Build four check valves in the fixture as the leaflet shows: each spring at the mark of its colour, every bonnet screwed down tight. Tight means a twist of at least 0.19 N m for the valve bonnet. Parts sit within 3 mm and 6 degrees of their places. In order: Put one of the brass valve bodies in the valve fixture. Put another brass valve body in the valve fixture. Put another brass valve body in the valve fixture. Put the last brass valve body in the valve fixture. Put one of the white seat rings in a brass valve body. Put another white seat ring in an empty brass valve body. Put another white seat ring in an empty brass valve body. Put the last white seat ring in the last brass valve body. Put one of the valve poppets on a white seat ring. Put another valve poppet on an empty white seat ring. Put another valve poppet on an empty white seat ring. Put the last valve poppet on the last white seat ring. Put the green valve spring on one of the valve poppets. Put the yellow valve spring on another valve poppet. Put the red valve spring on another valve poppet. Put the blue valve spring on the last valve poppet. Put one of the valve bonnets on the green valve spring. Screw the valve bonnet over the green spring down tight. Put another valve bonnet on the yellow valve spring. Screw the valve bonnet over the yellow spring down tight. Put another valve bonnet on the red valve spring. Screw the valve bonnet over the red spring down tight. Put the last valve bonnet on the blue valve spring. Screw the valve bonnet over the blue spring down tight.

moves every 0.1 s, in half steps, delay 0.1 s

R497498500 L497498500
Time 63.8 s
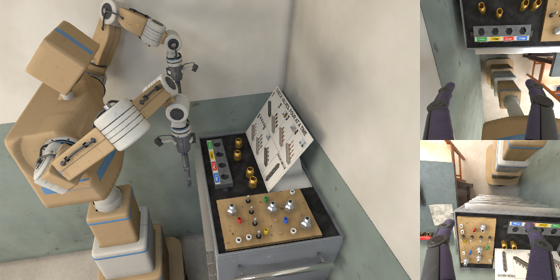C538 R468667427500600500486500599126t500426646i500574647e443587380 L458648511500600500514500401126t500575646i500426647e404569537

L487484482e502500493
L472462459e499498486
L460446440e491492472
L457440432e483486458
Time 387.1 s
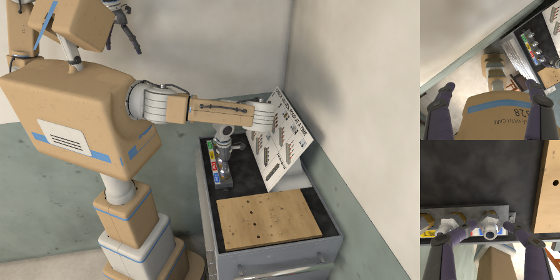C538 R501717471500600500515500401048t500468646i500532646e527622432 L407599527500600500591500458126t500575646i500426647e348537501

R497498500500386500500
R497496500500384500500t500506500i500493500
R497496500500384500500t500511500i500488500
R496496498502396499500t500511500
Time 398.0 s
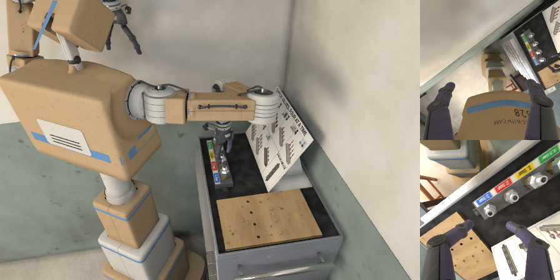C538 R501695471500600500548500588060t500461646i500538646e528612429 L407599526500600500591500458126t500575646i500426647e348537501

hold
hold
hold
hold
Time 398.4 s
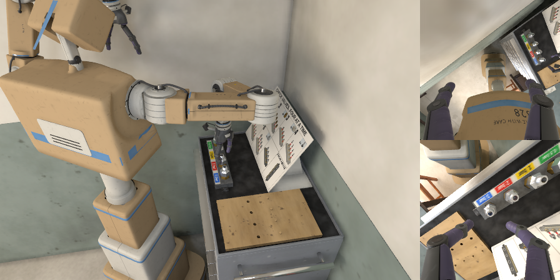C538 R501695471500600500548500588060t500461646i500538646e528612430 L407599526500600500591500458126t500575646i500426647e348537501

hold
hold
hold
hold
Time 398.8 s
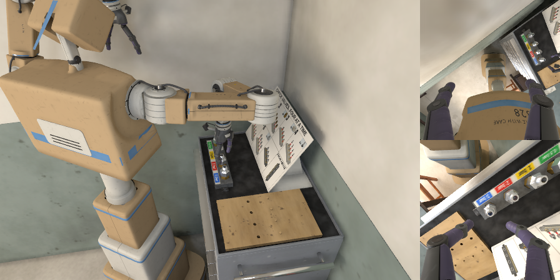C538 R501695471500600500548500588060t500461646i500538646e528612430 L407599526500600500591500458126t500575646i500426647e348537501

done
